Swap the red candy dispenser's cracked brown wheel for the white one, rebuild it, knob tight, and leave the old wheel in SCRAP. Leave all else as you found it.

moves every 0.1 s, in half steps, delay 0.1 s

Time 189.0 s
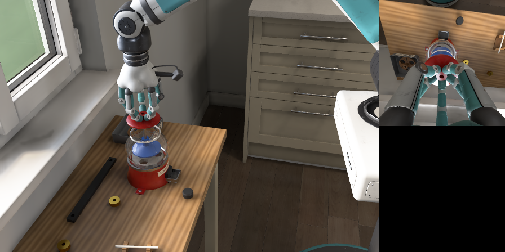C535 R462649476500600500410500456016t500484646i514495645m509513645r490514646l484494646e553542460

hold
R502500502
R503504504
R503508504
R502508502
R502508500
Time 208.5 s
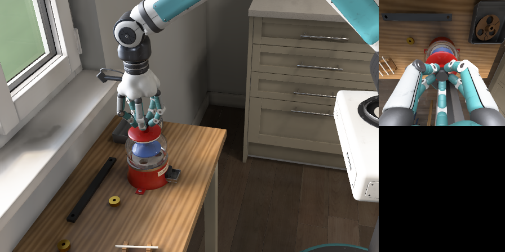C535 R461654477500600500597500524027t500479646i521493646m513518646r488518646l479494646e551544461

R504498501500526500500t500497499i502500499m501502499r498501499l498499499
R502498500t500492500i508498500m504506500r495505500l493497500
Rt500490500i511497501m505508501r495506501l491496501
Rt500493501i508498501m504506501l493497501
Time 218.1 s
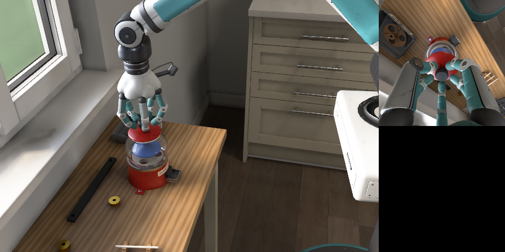C535 R461654477500600500471500404038t500473647i525492646m516522646r485522646l475492646e551544461

R502498502500396500500
R502498502500396500500
R502498502498396500500
R502498500498396500500t500504500i498501500m498498500r501497500l503501500
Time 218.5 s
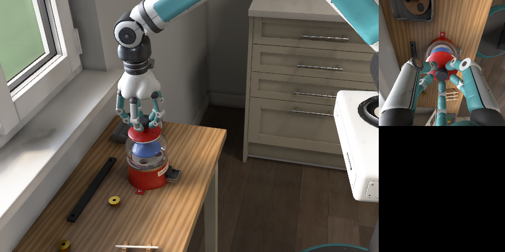C535 R461654477500600500548500412038t500473647i525492646m516522646r485522646l475492646e551544461

R502498502500398502500t500505500i496501500m497496500r502496500l504501500
R502498502500418502500t500505500l505502500
R502498502500458500500t500505500i496501500m497496500r503496500l505502500
Rt500504500i496501500m497496500r503496500l505502500
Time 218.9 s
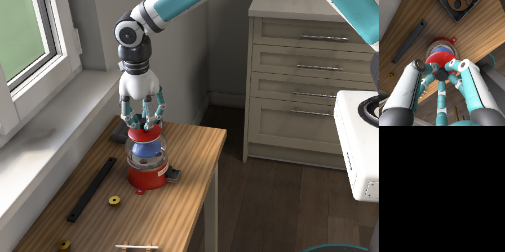C535 R461654477500600500592500461029t500478647i522493646m513518646r486519646l478493647e551544461

Rt500501500i496502500m498497500l501500500
Rt500505498i495502498m497495497r503495497l506502497
Rt500514492i483506490m489484489r511485489l519506489
Rt500517490i480507487m487481486r513482486l523508486
Rt500515492i483506489m489484489r511484489l520507488
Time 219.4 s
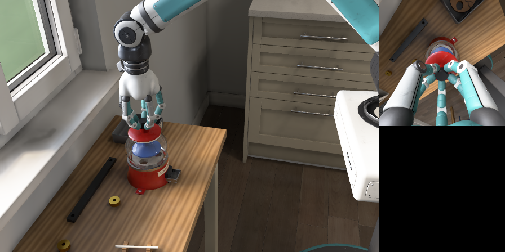C535 R461654477500600500593500462024t500480647i520493646m512516646r488517646l480494647e551544461

Rt500515491i481506488m488483487r511483488l521507487
R504496501500520500500t500516491i479506487m486481486r513481487l522507486
R504496501500562500500r513481486l523508485
R502496502500592500500t500519489i477507485m485480484r514479484l525508483
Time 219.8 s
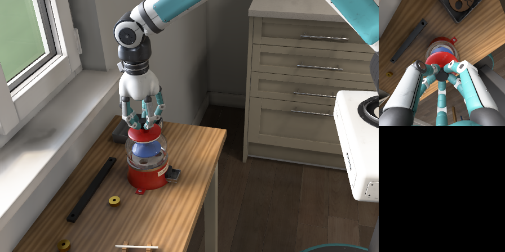C535 R461654477500600500590500456023t500480646i519494645m511516646r489516646l481494646e551544461

R502496502500602500500t500521487i474508482m483477481r516477481l528510480
R502496502500602500500t500524484i470509478m481474476r518473477l532511476
R502496502500602500500m480473476
R502496500500604500500i469509478r518472477
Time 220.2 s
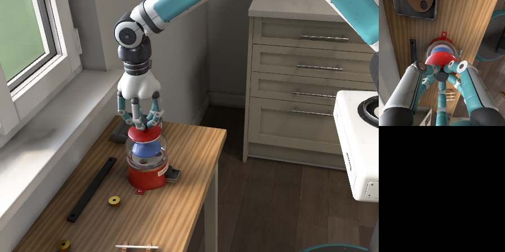C535 R461655477500600500537500407023t500481646i519494645m511516646r489516645l482494646e551544461

R504496499500604500500l532511476
R502496502500602500500
R502496502500596500500
R502496502500588500500
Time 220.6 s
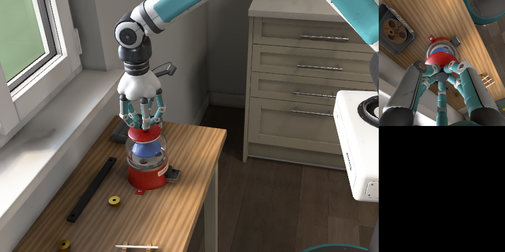C535 R461655477500600500460500408022t500481646i519495645m511516645r489516645l482494646e551544461

R502496500500576500500
R504496499498568500500m478474476r516471477l532509476
R504496499498562500500
R504496499500556500500m477475476r513470477l533506476
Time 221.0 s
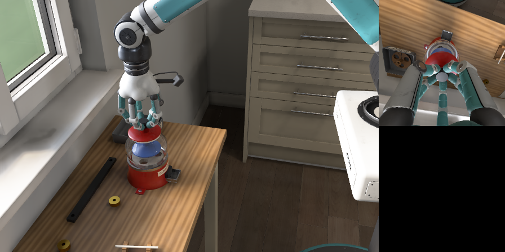C535 R461655477500600500415500447023t500481646i518493645m513514646r491517645l482496646e551544461

R502496500500550500500
R502496500500546500500i471512478m476476476r512469477l533504476
R502494502500534500500i472514478m474478476r512468477l534503476
R502494502498522500500i473517478r511468477l534500476
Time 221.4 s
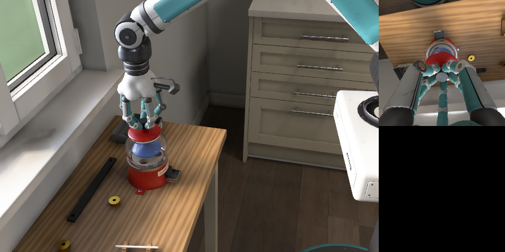C535 R461655477500600500401500484022t500481646i516490645m515512645r492518645l481499645e551544461

R502494502498516500500m472480476l535499475
R502494502500514500500
R502494502500514500500
R502494502500516500500
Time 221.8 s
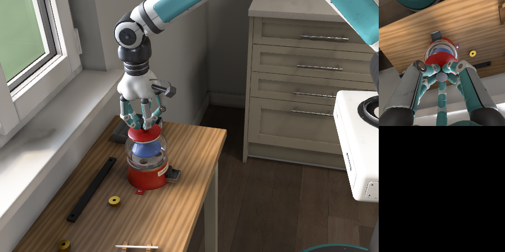C535 R461655476500600500400500497022t500481646i517492645m512514645r489516645l481496646e551544461

R502494502500524500500
R502494502498534500500
R505494503498538500500i472510479m479476477r519473476l534509475
R505494503500538500500
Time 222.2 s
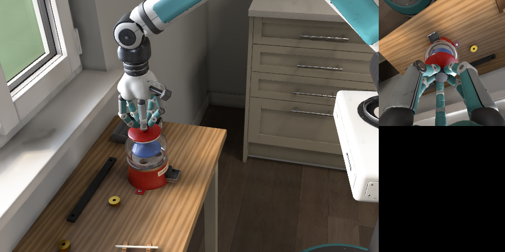C535 R461655476500600500401500516023t500481646i518496645m508517645r484513645l482491646e550544461

R503494504500536500500i472508479m480475477r522475477l533511475
R502494502500536500500
R504494501500538502500
R502494502498536502500
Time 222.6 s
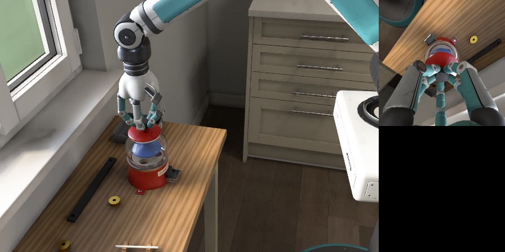C535 R461655477500600500409500542022t500481646i518495645m510516645r486514645l481493646e550544461

R502494502498528500500i472510479m477476476r520474476l534506475
R502494502500518500500
R502494502500514500500
R502494502500512500500i473513479m474478476r518472476l535503475
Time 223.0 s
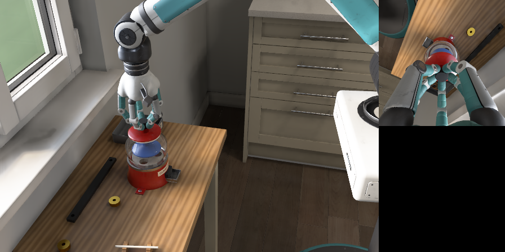C535 R461655477500600500420500560022t500481646i517492645m513514645r488516646l481496646e551544461

R502494502500512500500
R502494502498514500500i473515479m473479476l535501475
R502498502500498500500
hold
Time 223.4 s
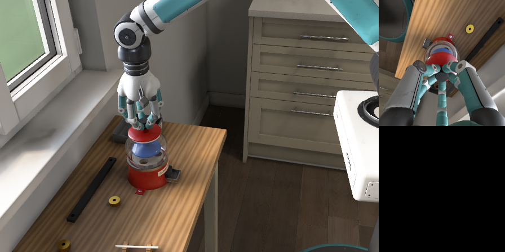C535 R461655477500600500426500567022t500481646i517491645m513514645r489516645l481496646e550544461

Rm472480475r517471476l536500474
hold
Ri474515479
Rt500519489i479510485m480481482r514478483l527504482
Rt500507497i492504496m492494495r505492495l511500495
R504496501498502500500t500499500i500500501m500500501r500500501l500499500
Ri501500500m500501500r499500500l500499500
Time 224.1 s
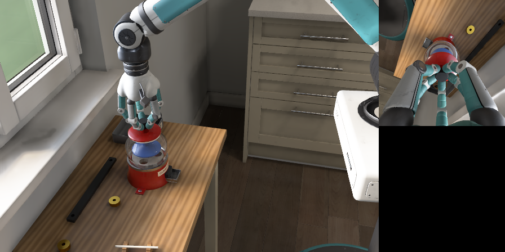C535 R461655477500600501423500563023t500480646i517492645m513514646r488516646l481496646e550544461

Rr499500500l500499500
R502498502t500500499i500501499m499501499l500499499
R502494502r500499499
R502482502t500496499i503500499m500503499r498502499l497498499
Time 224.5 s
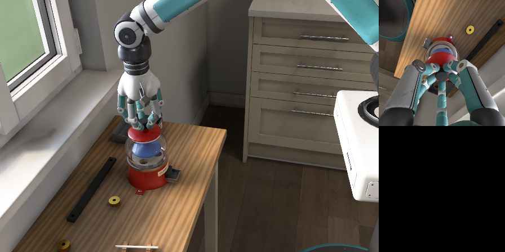C535 R461654477500600500423500564028t500478646i520491646m515516646r487518646l479495646e550544461

R502466502t500491500i509499499m503508499r495507499l491496500
R502440502t500488501i514498500m506512500r492510500l488495501
R502420502t500487501i514497501m507512501r492511501l487495501
R502422502t500488500i513497501m508511501r492511501l488496500
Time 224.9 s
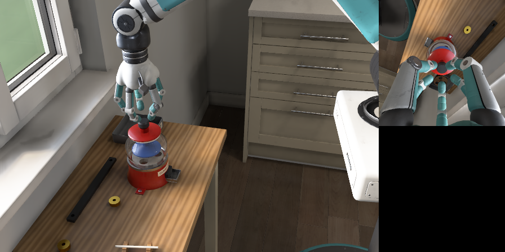C535 R461645477500600500423500564045t500469646i529490645m518524646r482524646l470491646e553542460

R502438502t500490500i510497501m506508501r494509501l490496500
R502460502
R502476502m502503500r498503500
R502488502
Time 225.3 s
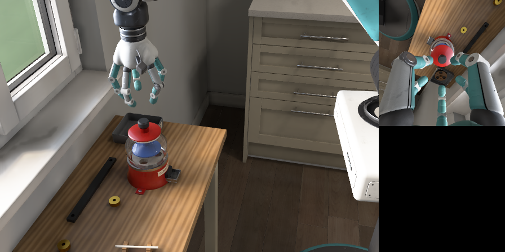C535 R462633477500600500423500564068t500457646i540487646m524534647r475534647l460487646e557539460

hold
hold
hold
hold
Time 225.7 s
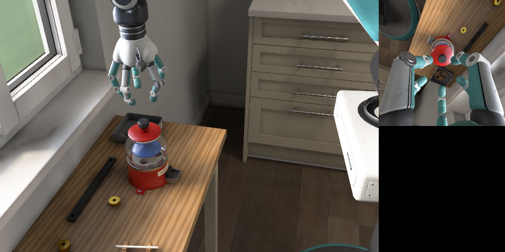C535 R462632477500600500423500564070t500457646i541487646m525534646r475535647l459487646e557539460

hold
hold
hold
hold
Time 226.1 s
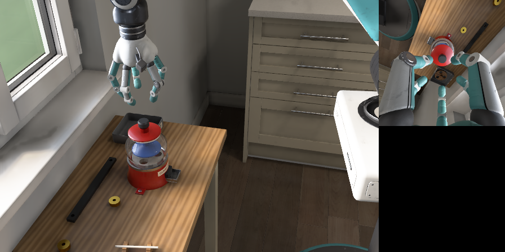C535 R462632477500600500423500564070t500457646i541487646m525534646r475535647l459487646e557539460

done
